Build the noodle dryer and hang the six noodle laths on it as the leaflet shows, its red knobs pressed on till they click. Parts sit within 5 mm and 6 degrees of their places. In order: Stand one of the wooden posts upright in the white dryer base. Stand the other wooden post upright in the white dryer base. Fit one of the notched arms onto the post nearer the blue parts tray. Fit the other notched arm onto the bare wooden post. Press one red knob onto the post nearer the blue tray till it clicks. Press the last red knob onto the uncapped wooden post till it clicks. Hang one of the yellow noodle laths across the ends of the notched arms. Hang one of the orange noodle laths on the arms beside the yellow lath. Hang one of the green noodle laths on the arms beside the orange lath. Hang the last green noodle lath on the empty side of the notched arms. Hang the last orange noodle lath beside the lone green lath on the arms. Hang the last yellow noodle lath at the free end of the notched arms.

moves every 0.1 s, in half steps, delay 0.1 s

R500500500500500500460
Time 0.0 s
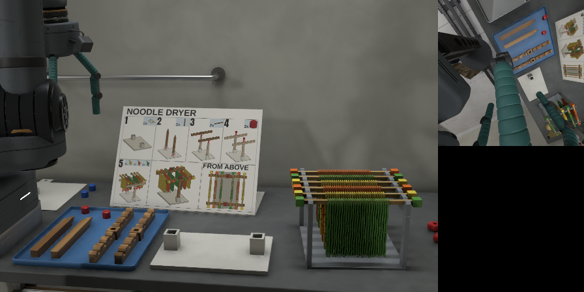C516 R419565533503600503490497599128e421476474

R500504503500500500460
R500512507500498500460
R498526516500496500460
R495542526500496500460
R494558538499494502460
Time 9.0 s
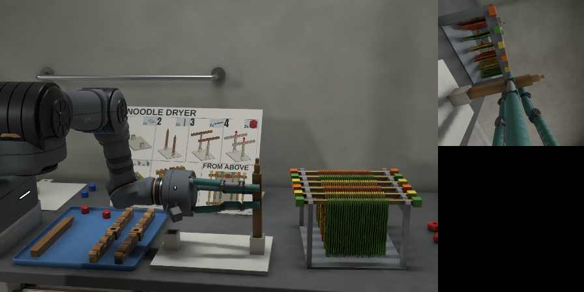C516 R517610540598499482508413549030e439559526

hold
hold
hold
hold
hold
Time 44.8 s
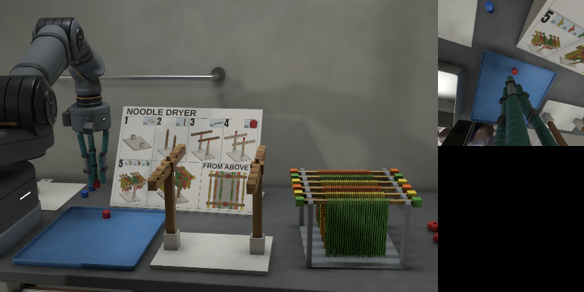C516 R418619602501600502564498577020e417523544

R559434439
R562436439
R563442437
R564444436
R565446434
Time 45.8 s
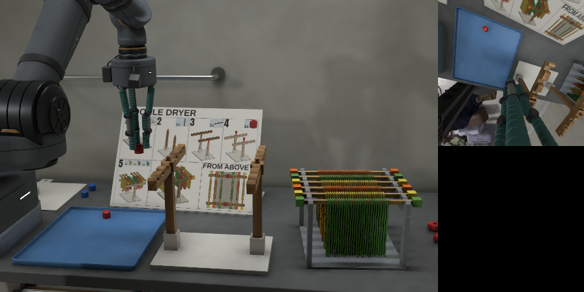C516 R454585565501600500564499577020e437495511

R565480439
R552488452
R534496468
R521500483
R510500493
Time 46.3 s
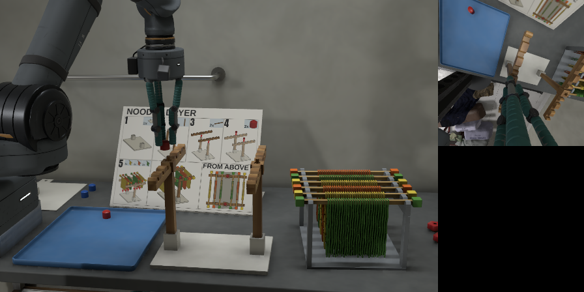C516 R469580550500600500564500577020e444492499

R502500497
hold
hold
R500508500
R500516500
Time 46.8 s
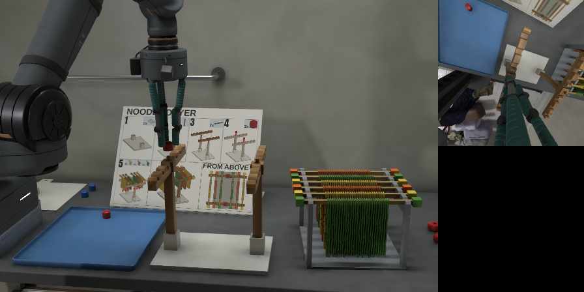C516 R470580549501600500564500576020e444492499

R500520500
R500522500
R499520502
R499518502
R500516500
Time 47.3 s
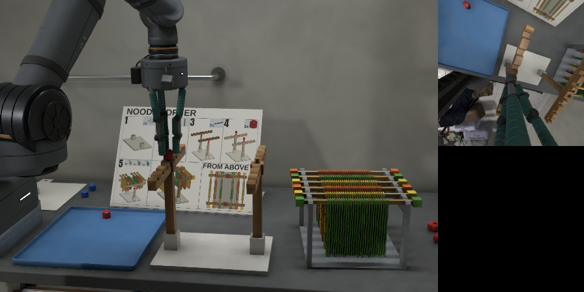C516 R470586549501600499564500576020e445493500

R500516497
R501520498
R501522498
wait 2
R501514498
R501506498
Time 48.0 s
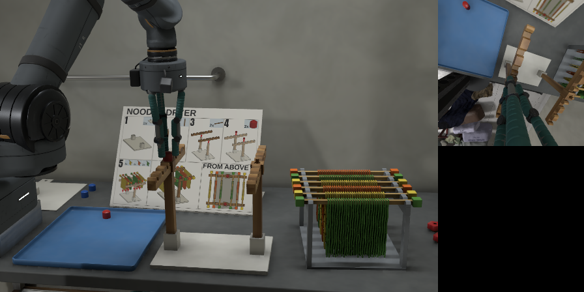C516 R470586549501600500564499577020e445493500

R502500501
R500496500
R501494498
R500492497
hold
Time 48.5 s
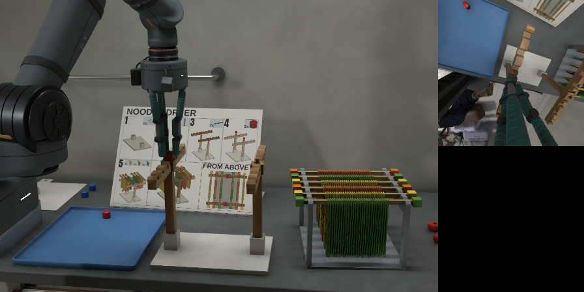C516 R470586549501600500564500577020e445493500

hold
R500500500
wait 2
R500504500
R500506500500500500511
R498506499
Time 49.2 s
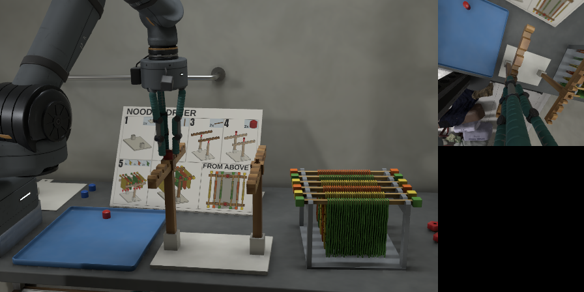C516 R470586549501600500564500577020e445493500

hold
R500500500
R502498501
R500492500
R500484500
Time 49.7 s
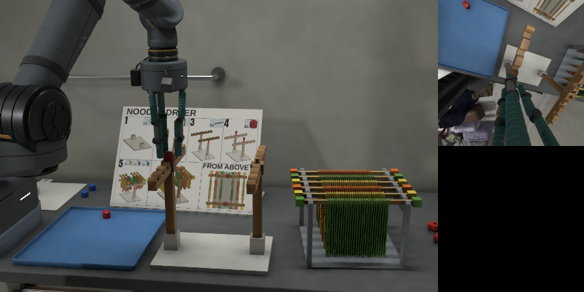C516 R470586549501600500564500577031e445493500

R500472500
R500464500
R500470500
R500480500
R500492500
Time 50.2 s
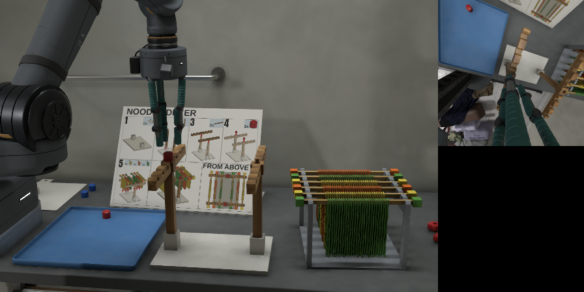C516 R470579549501600500565499576031e444491498

hold
R500500500
hold
B501500500
B509500500
B524500500
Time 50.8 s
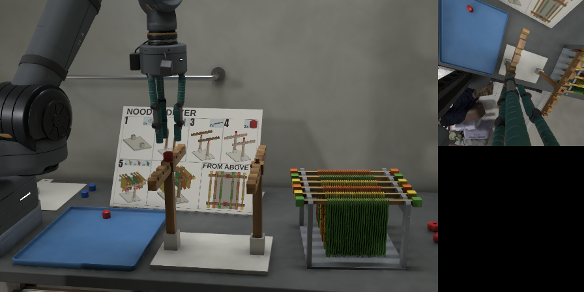C516 R470578549501600500564500576031e444491498

B539500500
B549500500
B550500500
B545500500
B534500500
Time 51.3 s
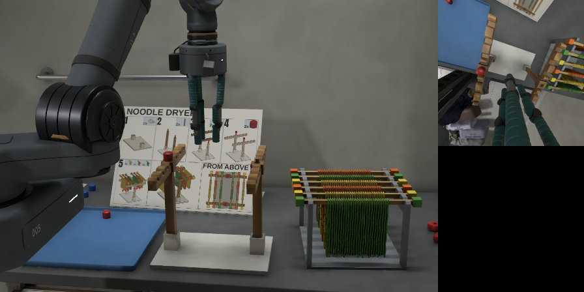C516 R494578545501600500564500576031e464491494

B518500500
hold
hold
hold
hold
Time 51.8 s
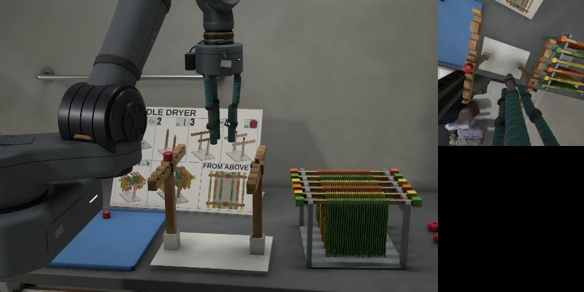C516 R499578544501600500564500576031e474491493

hold
hold
hold
hold
hold
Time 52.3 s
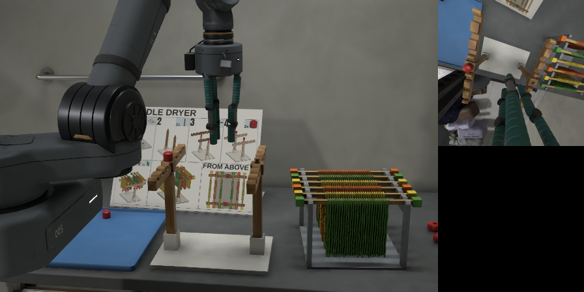C516 R500578544501600500564500576031e474491493

R500500500500500500504
R494500505
R483502512
R467502523
R453504535
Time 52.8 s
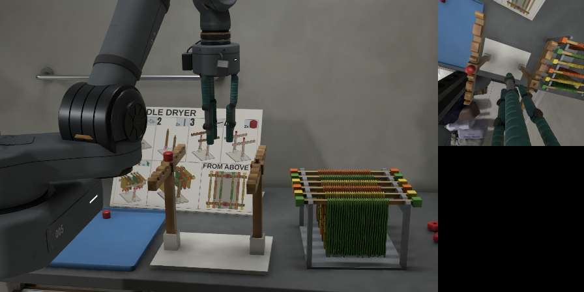C516 R498578545501600500565500576035e473491494

R436506547
R426508554
R421508558
R419510559
R421516560
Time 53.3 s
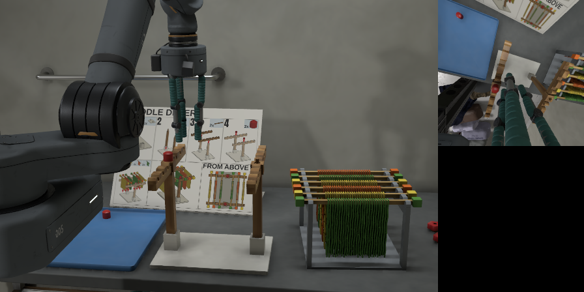C516 R479580560501600500564500576036e465493503

R421520560502500501500
R422526559
R425532559
R426540557
R429546557
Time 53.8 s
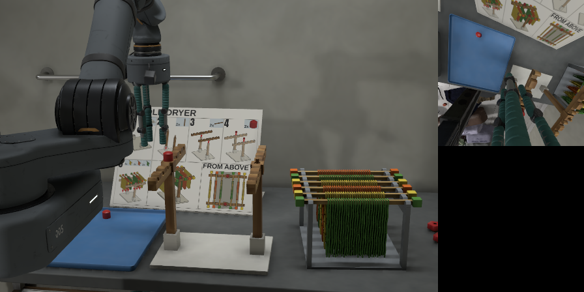C516 R460586575501600500565500576035e454499518

R432550553
R434552553
R434554553
R436556551
R437558550
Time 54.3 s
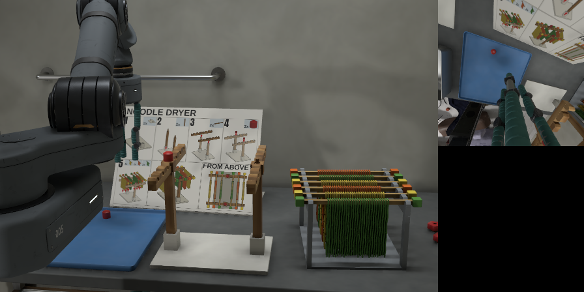C516 R441600590501600500565500576035e442511533

R441556548
R450546540
R460538532
R473526522
R485514513
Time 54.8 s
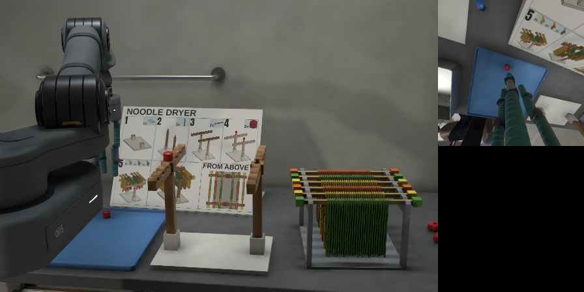C516 R425614602501600500565500576035e430525545

R495506506
hold
hold
hold
hold
R500508500e502514497
